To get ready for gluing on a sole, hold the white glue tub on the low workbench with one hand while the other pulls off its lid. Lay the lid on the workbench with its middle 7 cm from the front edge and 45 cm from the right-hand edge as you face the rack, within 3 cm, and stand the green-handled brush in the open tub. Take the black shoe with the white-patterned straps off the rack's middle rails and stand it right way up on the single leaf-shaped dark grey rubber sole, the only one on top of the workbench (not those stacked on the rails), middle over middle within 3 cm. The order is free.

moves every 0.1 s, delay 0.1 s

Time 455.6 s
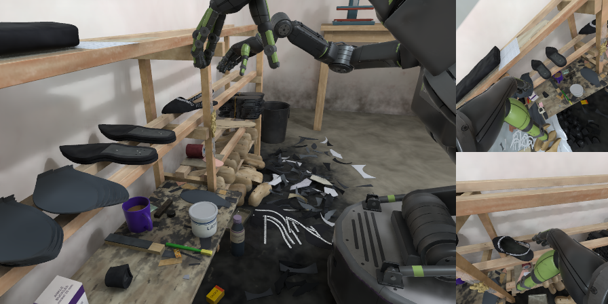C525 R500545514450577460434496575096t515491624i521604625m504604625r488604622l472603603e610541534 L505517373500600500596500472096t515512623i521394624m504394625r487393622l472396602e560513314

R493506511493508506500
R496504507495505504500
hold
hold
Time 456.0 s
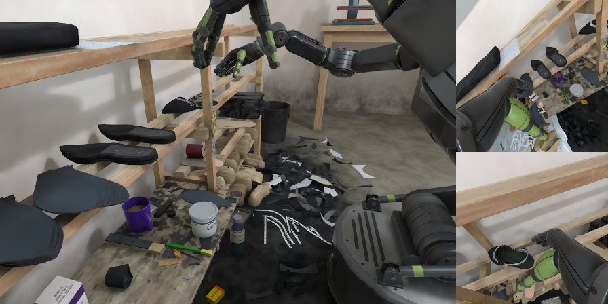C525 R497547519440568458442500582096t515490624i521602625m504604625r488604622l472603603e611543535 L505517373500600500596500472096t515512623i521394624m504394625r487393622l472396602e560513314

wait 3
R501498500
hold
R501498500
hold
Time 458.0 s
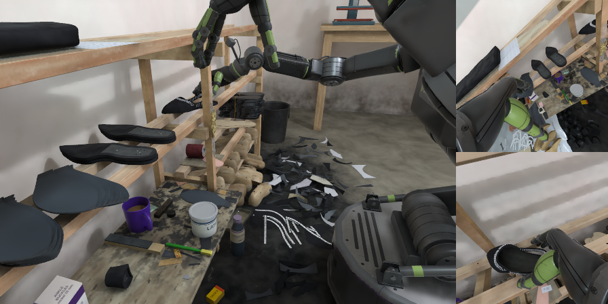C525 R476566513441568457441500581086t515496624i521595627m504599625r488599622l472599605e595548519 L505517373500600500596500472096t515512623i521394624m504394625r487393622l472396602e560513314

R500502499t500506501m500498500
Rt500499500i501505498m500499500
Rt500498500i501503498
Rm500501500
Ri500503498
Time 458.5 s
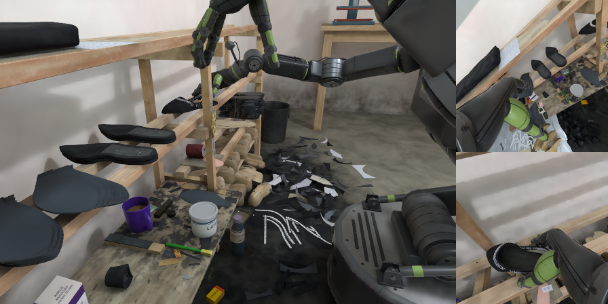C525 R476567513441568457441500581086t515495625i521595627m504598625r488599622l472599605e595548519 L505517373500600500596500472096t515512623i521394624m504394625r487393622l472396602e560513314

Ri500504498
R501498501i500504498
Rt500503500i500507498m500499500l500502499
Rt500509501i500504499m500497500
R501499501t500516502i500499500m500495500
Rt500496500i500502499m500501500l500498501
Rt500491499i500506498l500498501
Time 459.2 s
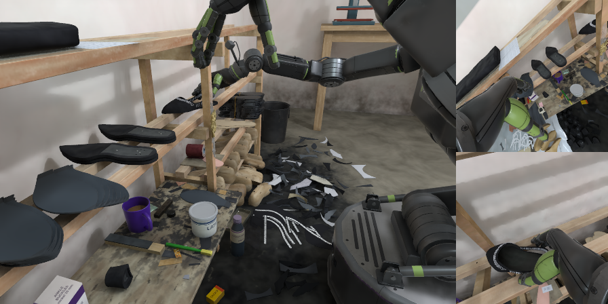C525 R476567513441568457441500581073t515506626i521594628m504595625r488599622l472601604e595548519 L505517373501600500596500472096t515512623i521394624m504394625r487393622l472396602e560513314

Rt500502498i500499498m500488500r500488500l500492504
Rt500507499m500488500l500492503
Rt500508499i500495498m500488500r500488500l500492503
Rt500509500i500493499m500488500r500488500l500487502
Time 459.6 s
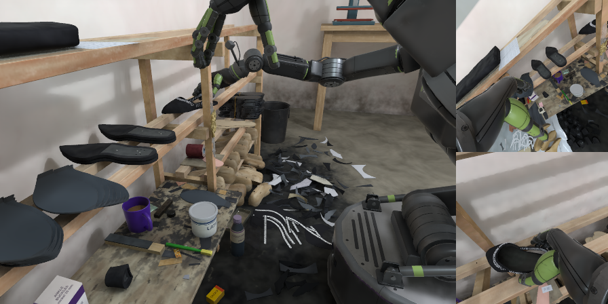C525 R476567514441568457441500581068t515505625i521592626m504586625r488588622l472592608e595548519 L505517373500600500596500472096t515512623i521394624m504394625r487393622l472396602e560513314

Rt500511500i500490500m500488500r500488500l500485501
Rt500499500i500488500m500501500r500490500l500488500
Ri500489500m500502499l500497499
Rt500506500i501500500m500496499r500502500l500502500
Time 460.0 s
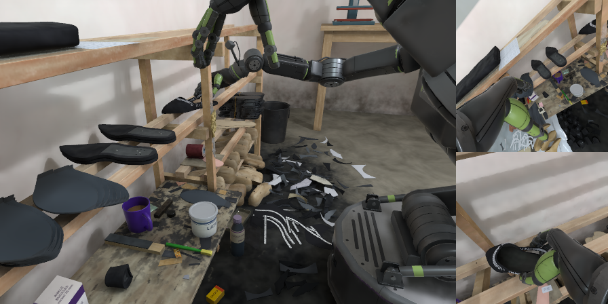C525 R476567514441568457442500581062t515506625i521582626m504582626r488574622l472576609e595548519 L505517373500600500596500472096t515512623i521394624m504394625r487393622l472396602e560513314

Rt501520499i500497500m500492499
Rt502531496i500491499m500490498r500503500
Rt502531496i499487499m500490498r500498500
Rt502530495i499485498m500486497r500496499l500498500
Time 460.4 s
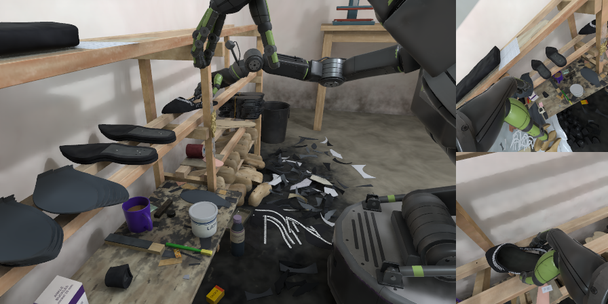C525 R476567513441568457441500581058t515510624i522582626m504583626r488577622l472579609e595548519 L505517373500600500596500472096t515512623i521394624m504394625r487393622l472396602e560513314

Rt501529495i499487498m501481497r500496499l500496500
Rr500497499
Rm502481496r500498500
R500498501
R500495501r500498500
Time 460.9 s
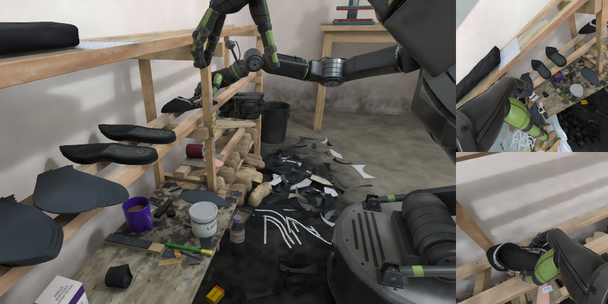C525 R476566514441568457441500581055t516511625i522579626m503583626r488572621l472575609e595548519 L505517373501600500596500472096t515512623i521394624m504394625r487393622l472396602e560513314

R503489500e503493505
R508482499
R518480498500502501500
R532483496500503500500
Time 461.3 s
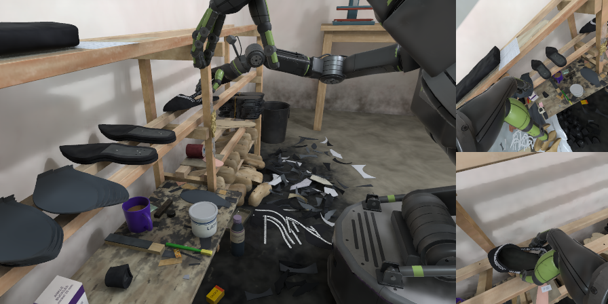C525 R480561513440568458443500582055t516511625i522579626m503583626r488570621l472575609e598546523 L504517373501600500596500472096t515512623i521394624m504394625r487393622l472396602e560513314

R543489496500504500500
R550492495500505500500t500530494r500501501
R553496493499505500500
R553500492499505500500e536504521
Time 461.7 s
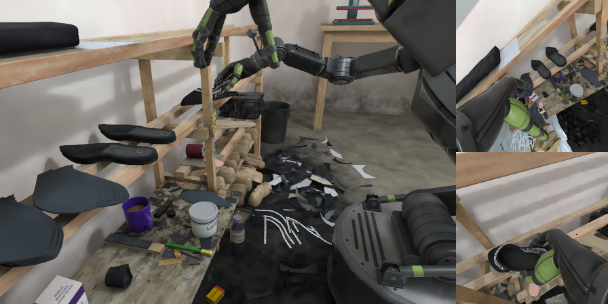C525 R500557511437568463449500586055t516511625i522579626m503583626r488571622l472575609e612550533 L505517373501600500596500472096t515512623i521394624m504394625r487393622l472396602e560513314

R552505490500505500500i498487498r500501500
R552508488500505500500
R550512486500505500500 L500502501
R547517483500506500500 L499507503500501500500
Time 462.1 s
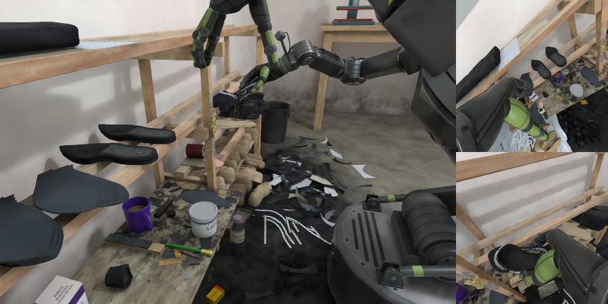C525 R522561506434568468456499590055t516511625i521579626m503583626r488572622l472575609e626552539 L504517373500600500596500472096t515512623i521394624m504394625r487393622l472396602e560513314

R541521478499506500500e517509502 L497517507501502499500
R534525473499506500500t499529494r500499500 L493529512503503499500
R526528468500505500500 L491539515504505499500
R517530463500505499500 L490545517504506499500
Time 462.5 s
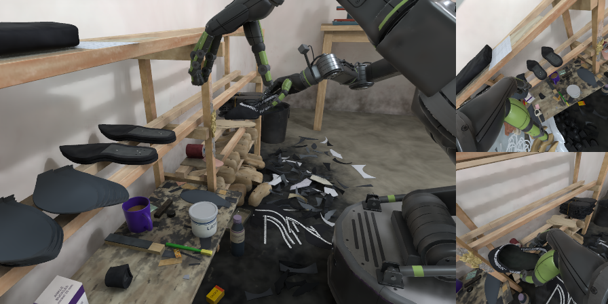C525 R537572495431568474465499594055t515511624i521579626m503583626r488571622l472575609e630559537 L502529378502600504594499467096t515512623i521394624m504394625r487393622l472396602e560519313

R507531460499505500500 L489547519504505498500e499516500
R498531458499505500500r500501500 L489548519504505498500
R491531459499506500500e472528462 L489547519504506499500
R486530461500506500500e472524461 L489548519504506499500
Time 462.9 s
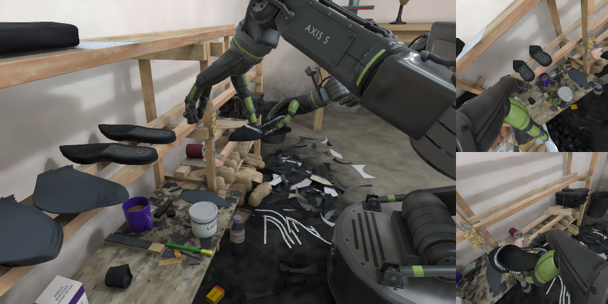C525 R537586477430568480473500596055t515511624i521579626m503583626r488572622l472575609e620573523 L497551386505599509591499459096t515512623i521394624m504394625r487393622l472396602e559527314

R481530463500506500500e474521459 L489548519504505498500
R477531465499506500500r500499500e476518458 L489547519504505498500
R473531469499506500500 L489546520504505499500
R470532473500507500500 L489547520504505499500
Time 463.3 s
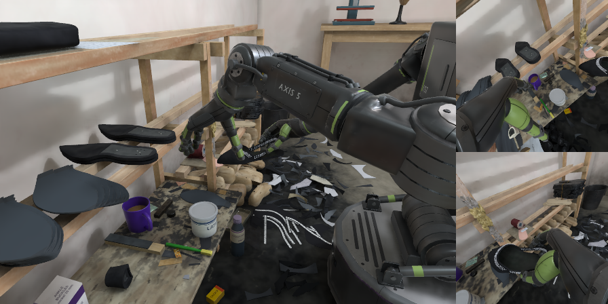C525 R527600462428568486482500598055t515511624i521579626m503583626r488571622l472575609e609581505 L492572395510599514587498452096t515512623i521394624m504394625r487393622l472396602e557536319

R468532478500508500500 L489547519504506499500
R466532485500509500500m502481495r500501500e481501459 L490547519504506499500
R465531493499510501500e481497461 L490546519504505499500
R465530500499510501500e482494463 L490543518503504499500
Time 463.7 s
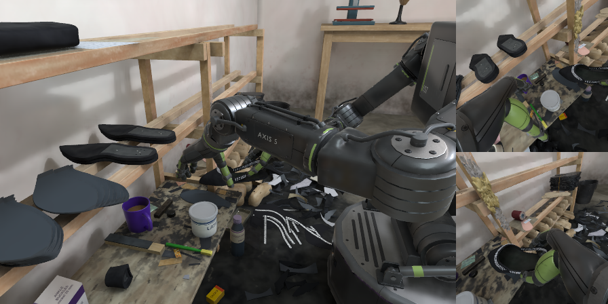C525 R512614455427568497495500600055t515511624i521579626m503583626r488572622l472575609e600582486 L487593403514597519583499444096t515512623i521394624m504394625r487393622l472396602e554545327

R472526503500508500500e483492469 L492535515503504499500
R481516503500505500500r500499500e485489480 L495523510
R489508503499503500500e489490490 L497512506501501501500
hold
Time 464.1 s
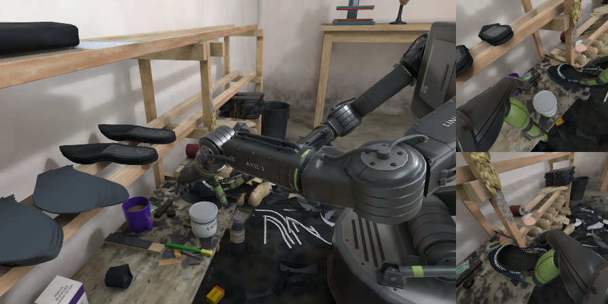C525 R502623456427568503504500600055t515511624i521579626m503583626r488571622l472575609e594578476 L484605408515597521580500441096t515512623i521394624m504394625r487393622l472396602e553551334

hold
Rr500501500 L501498500500500500500
hold
hold
hold
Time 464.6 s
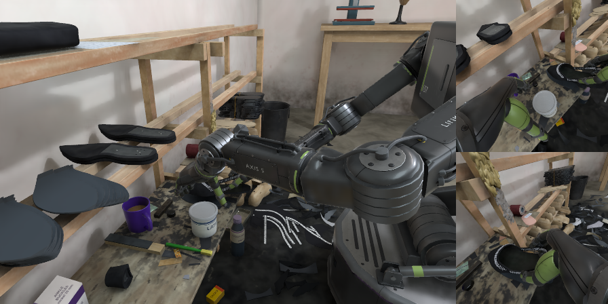C525 R502623456427568503504500600055t515511624i521579626m503583626r488572622l472575609e594578476 L484606408515597521580500440096t515512623i521394624m504394625r487393622l472396602e553551334

Rr500499500
L501497501
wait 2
Rr500501500
hold
R500499500
R498501501
R495503501r500499500l499500500e494495496
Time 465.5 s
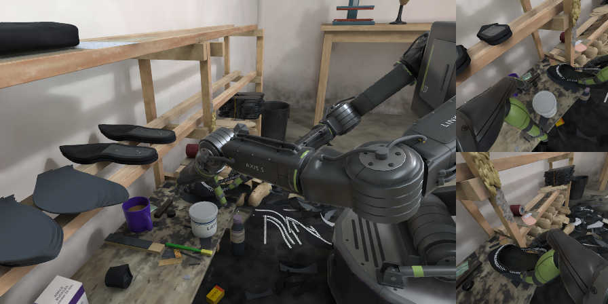C525 R502623456427568503504500600055t515511624i521579626m503583626r488572622l472575609e594578476 L484605408515597521580500440096t515512623i521394624m504394625r487393622l472396602e553551334

R490508502e490491492
R485512503e490490484
R485513503e493493480
R488512502r500501500e493494478
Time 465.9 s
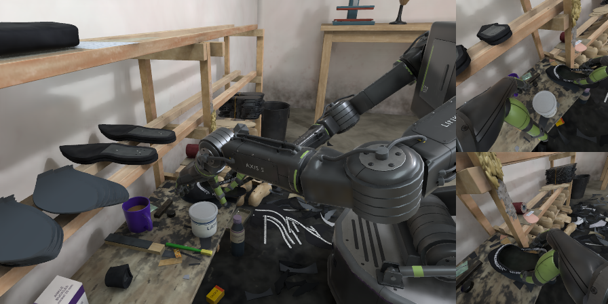C525 R497628457427568503504500600055t515511624i521579626m503583626r488571622l472575609e590574470 L484605408515597521580500440096t515512623i521394624m504394625r487393622l472396602e552551334

R493511501
R497508501
R500505501
R501503500m502481495r500499500l501500500
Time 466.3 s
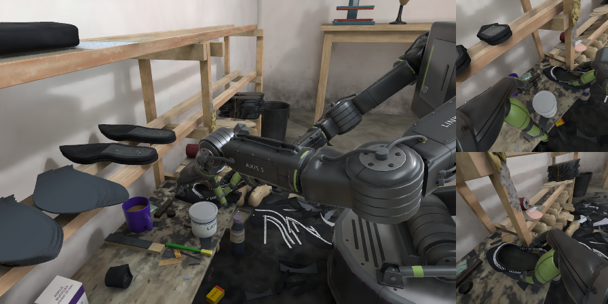C525 R494633458427568503504500600055t515511624i521579626m503583626r488572622l472575609e589573464 L484605408515597521580500440096t515512623i521394624m504394625r487393622l472396602e552551334

hold
hold
Rt500522497i498490499m501486497
Rt500508500i499497500m501495500
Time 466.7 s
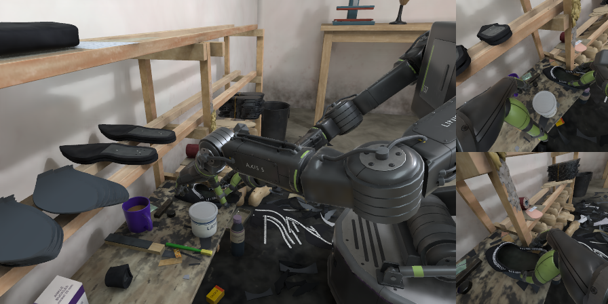C525 R494633458427568503504500600055t515511624i521579626m504583626r488571622l473575609e589572464 L484605408515597521580500440096t515512623i521394624m504394625r487393622l472396602e552551334

Rt500499500i500501500m500501500r500502500l500501500
Rt500497500i500503500m500503500r500504500l500504500
Rt499495500i500506500m500505500r500506500l500506500
Rt499487500i499516500m500513499r500521500l499519498
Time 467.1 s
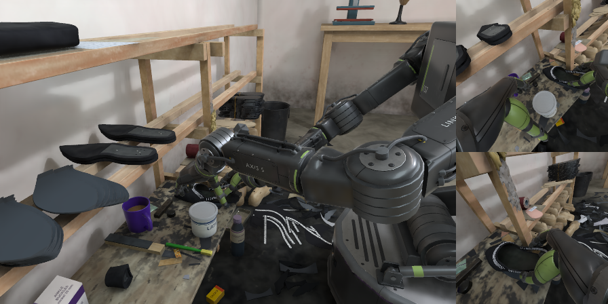C525 R494633458427568503504500600060t515508624i522581626m504586626r488574622l473578609e589573464 L484605408515597521580500440096t515512623i521394624m504394625r487393622l472396602e552551334

Rt500491500i499517499m500510499
Rt500496500i498515498m500503499l500510497
Ri499505499
Rt500501500i500497500
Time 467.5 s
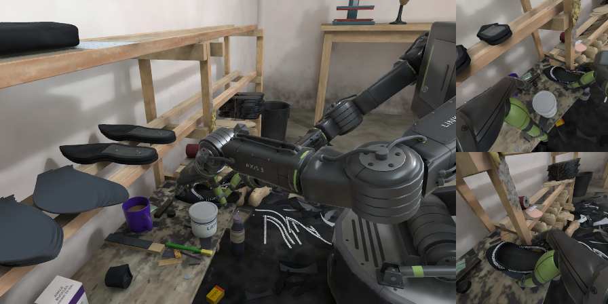C525 R494633458427568503504500600084t515499625i521599625m504595625r488594622l473593608e589573464 L484605408515597521580500440096t515512623i521394624m504394625r487393622l472396602e552551334

Ri500494501r500501500
hold
hold
R501494500
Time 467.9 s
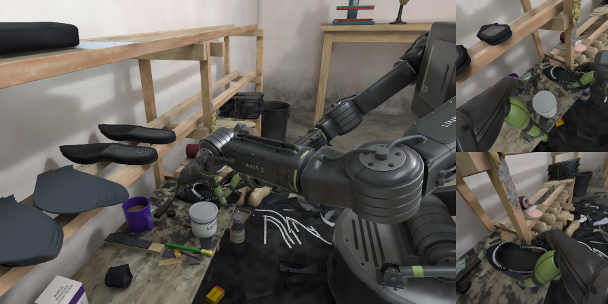C525 R494633458427568503504500600080t515500625i521594625m504594625r488594622l473593608e589573464 L484605408515597521580500440096t515512623i521394624m504394625r487393622l472396602e552551334

R501487500t500499500i500501500m500501500r500501500l499504499
R502477500500499500500
R503469498500496500500t500497500i500503500m500503500r500503500l499504498e498498529
R503466494500491501500e498496533
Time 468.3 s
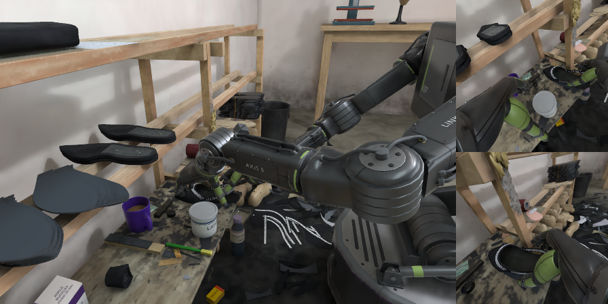C525 R494626457427568502503500600082t515499625i521595625m504595625r488595622l472596607e589573473 L484605408515597521580500440096t515512623i521394624m504394625r487393622l472396602e552551334

R503468489500487501500t500496500i500504500m500503500r500504500l500503499e500496531
R502475485499484501500
R500484483499482502500t500497500i500503500m500504500r500504500l500503499
R499493481499482503500m500503500
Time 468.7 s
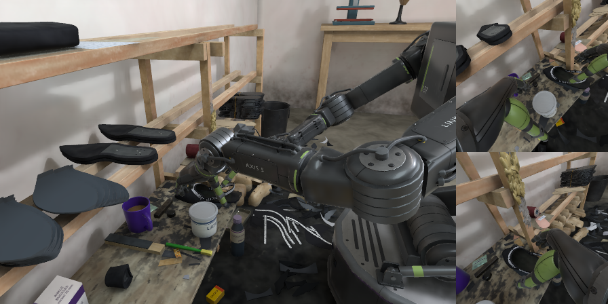C525 R495615452427567487483501598090t515494625i521600625m504599625r488600622l472599605e590572485 L484605408515597521580500440096t515512623i521394624m504394625r487393622l472396602e552551334

R499499479499482503500t500497500i500503500m500504500r500503500l500502499
R499501479498482503500l500502499
R499501480498482504500t500497499i500503499m500503500r500503500l500503498e502498511
R499501479498482504500
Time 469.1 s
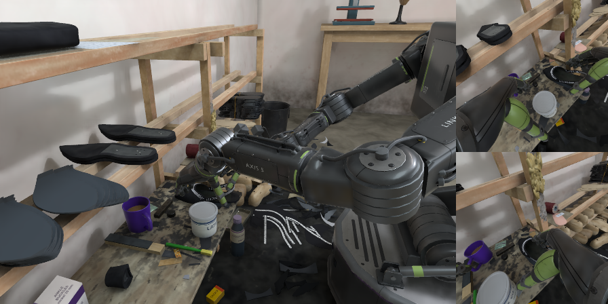C525 R495614442431564466457501590096t515491624i521603625m504603626r488603622l472602604e591572489 L484605408515597521580500440096t515512623i521394624m504394625r487393622l472396602e552551334

R499501479498482503500t501497499i500502499m500503500r500503500l500503498
R499500480498483503500
R499500483499485503500l499504498
R499500488499489502500
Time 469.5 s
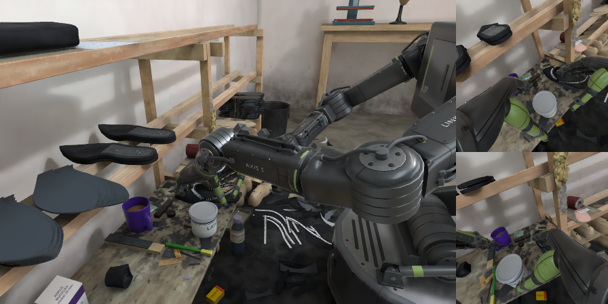C525 R494615432440560447435501576096t515488623i521605624m504606626r487607622l473602604e592571491 L484605408515597521580500440096t515512623i521394624m504394625r487393622l472396602e552551334

R499499492499493501500
R500499496
R500499499500499500500
hold
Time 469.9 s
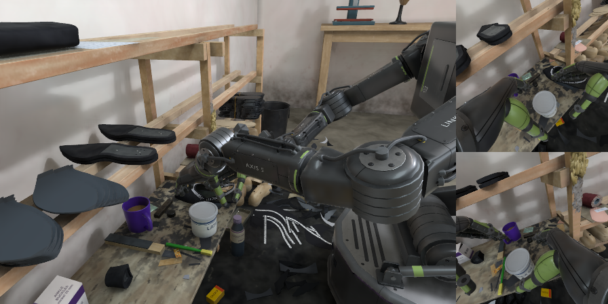C525 R494616428444559442428500569096t515488623i521605624m504606626r487607622l472605602e592571491 L484605408515597521580500440096t515512623i521394624m504394625r487393622l472396602e552551334

hold
hold
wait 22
R498503498 L500503504
R494509495e497500488 L499509508
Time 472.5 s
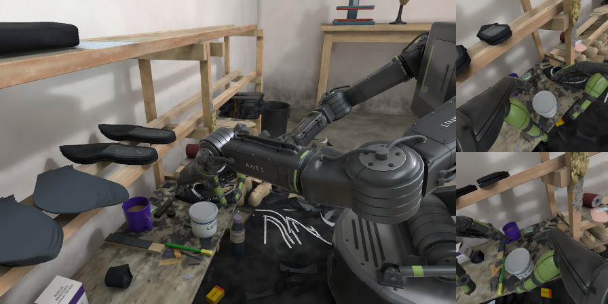C525 R493616428444559442428500569096t515488623i521605624m504606626r487607622l472605602e591571490 L484606409515597521580500440096t515512623i521394624m504394625r487393622l472396602e552552335

R489517491e495502477 L497518514
R485523488e495504467 L496525519
R485525488e496504461 L497527518
R487522490500500501500e497502460 L498524513
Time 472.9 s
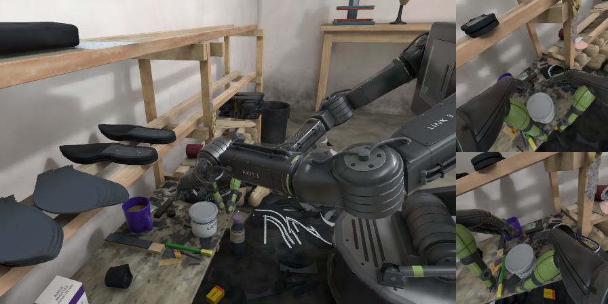C525 R487626423444559441428500569096t515488623i521605624m504606626r487607622l472605602e589572477 L482616416516597521580500440096t515512623i521394624m504394625r487393622l472396602e551556343

R491518492e498500464 L499519507
R494514494 L500516503
R497509496 L500510501
R499505498 L500505501
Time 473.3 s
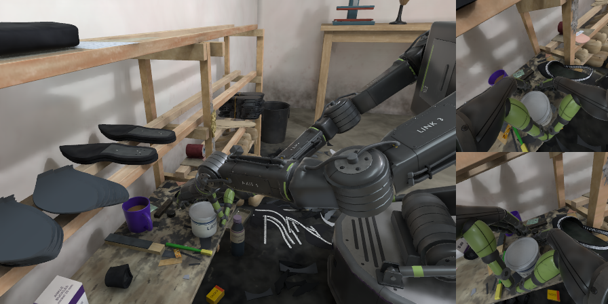C525 R484632421444559441427500569096t515488623i521605624m504606626r487607622l472605602e589572464 L482624418516597521580500440096t515512623i521394624m504394625r487393622l472396602e552560348

L500502500
R500500500
hold
hold
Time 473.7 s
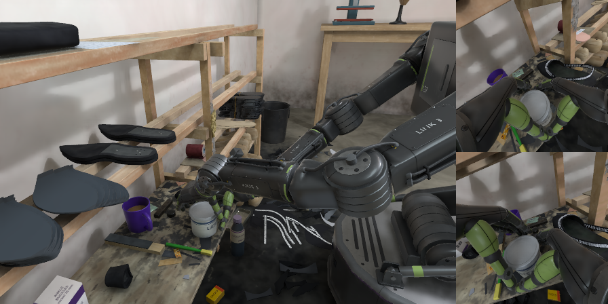C525 R484633420444559441427500569096t515488623i521605624m504606626r487607622l472605602e589572462 L482624418515597521580500440096t515512623i521394624m504394625r487393622l472396602e552560348

hold
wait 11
Rt500517502i500483502m500488500r500488500l500491505 Lt500489501i500511501m500512500r500512500l500509504
R501498500
Rt499514500i500487500m500489499r500489500l501491504 Lt500486500i500513500m500512500r500511500l500506503
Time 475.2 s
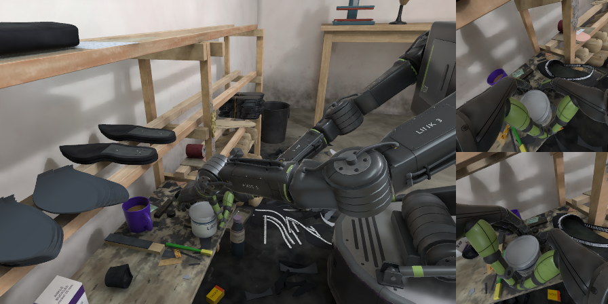C525 R484633420444559441428500569078t516501625i521591626m504597626r488597622l472598606e589572462 L482624417515597521580500440084t515503624i521404625m504403625r488403622l472403606e552560348

Rt499510500i500490500m500489500r500489500l501490503 Lt500498501i500499500m500499500r500504500l500503502
Rt500499500i500502500m500488500r500489500l500491502 Lt500490502i500503501m500500501
Rt500507500i500497500m501500500r500494500l500495501 Lt501477501i499510502m500504500
Rt501520499i500490500m500501500 Lt501469499i499515502m500507500
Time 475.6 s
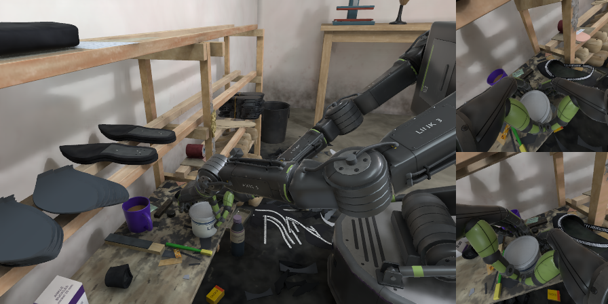C525 R484633420444559442428500569069t515505625i521589626m504588626r488585622l473587609e589572462 L482624417515597521580500440078t515497626i521405626m504404626r488407622l472406607e552560348

Rt501532496i500483499m500497499 Lt501472499i499515502m500508500
Rt502533495i500480499m500493499 Lt500472498i500518501m500510500r500502500l500501500
Ri500477498m500492499r500499500l500499500
Rt503532494m500491499r500498500l500498500 L501499500i499519500m501511499
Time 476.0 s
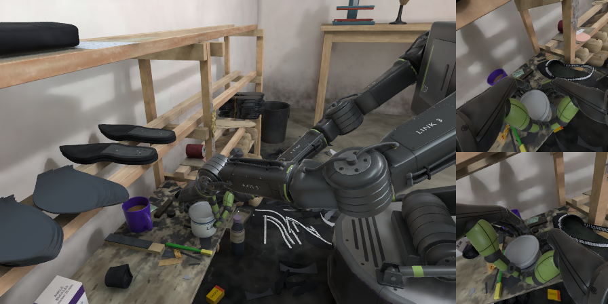C525 R484633420444559441428500569065t515509625i521590625m504589625r488585622l473587609e589572462 L482624417515597521580500440076t516495626i522405626m503404626r488408622l472407608e552560348

Ri499477498
hold
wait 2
R499498501
hold
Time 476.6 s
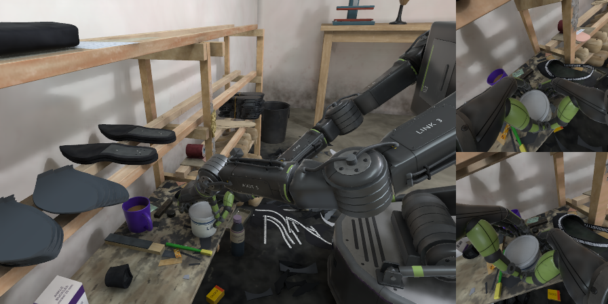C525 R484633420444559441427500569065t515509625i521589625m503588625r488583622l473585609e589572462 L482624417515597521580500440076t515496626i521405626m504404625r488408622l472407608e552560348

Lr500505500
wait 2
L501498500r500502500
L501496500
L501494500
L501491500
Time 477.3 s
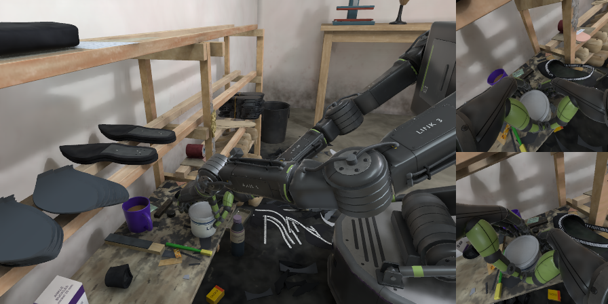C525 R484633420444559441427500569065t515509625i521589625m504588625r488583622l473585609e589571462 L482624417515597521580500440076t515496626i521405626m504404625r487409621l472407608e552560348

L501488500
Rm501494499 L501485501
L500483501
L500484500
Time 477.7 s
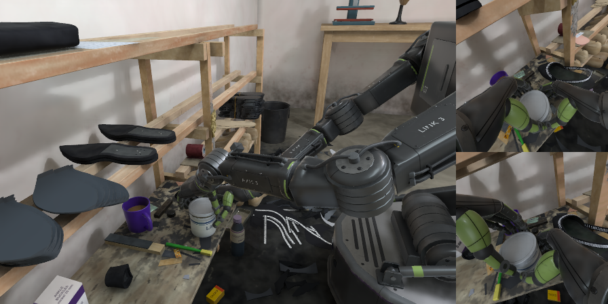C525 R484633421444559442428500569065t515509624i521589625m504588625r488583622l473585609e589571462 L482619417515597521580500440076t515496626i521406626m504404625r487409621l472407608e551558346

L500487500
L501492500
L501495501
hold
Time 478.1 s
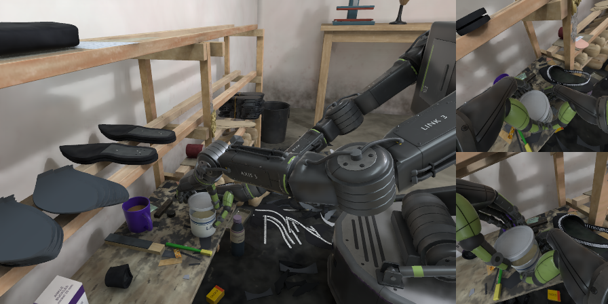C525 R484633420444559441428500569065t515509624i521589625m504588625r488583622l473585609e589571462 L482616417515597521580500440076t515496626i521406626m504404625r487409621l472407608e551556345

hold
hold
L498499494
R501497501 L495500485
R501496502 L491501472
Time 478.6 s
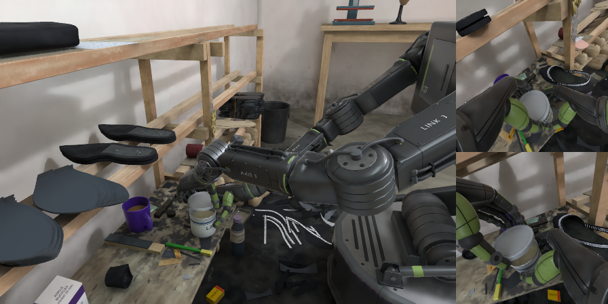C525 R484633420444559441428500569065t515509624i521589625m504588625r488583622l473585609e589571462 L481616415515597521580500440076t515496626i521406626m504404625r487409621l472407608e551556344

R501495504 L487502462500499500500e502497488
R502495505 L485505456499496500500
R503497508 L485509455498492501500
R503498507 L486513457497487501500
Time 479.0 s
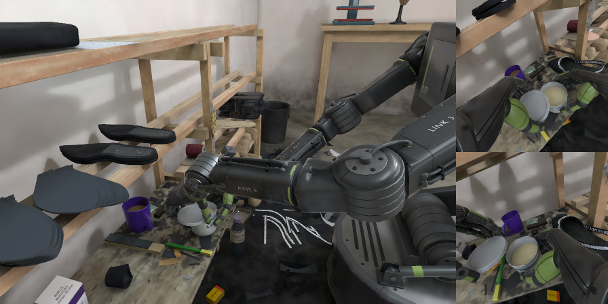C525 R484632422444559442428500569065t514509624i521589625m504588625r488583622l473585609e589572467 L475618398514597521583500444076t515496626i521406626m504404625r487409621l472407608e553556338

R502500505 L486517459496484502500
R501500503 L486518461496483502500
R501500502t503524497i499483499m500495500 L487519460496482502500
Rt501508500i500494500m500498500 L488518462496483502500
